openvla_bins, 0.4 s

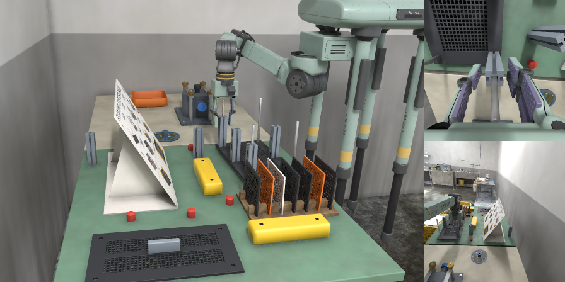R 39 -72 1427, -4 94 35, -96 6 -27, 46. Base. Camera 549, 2 -94 -35

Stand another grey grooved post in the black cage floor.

128 115 123 128 128 128 97 128 128 128
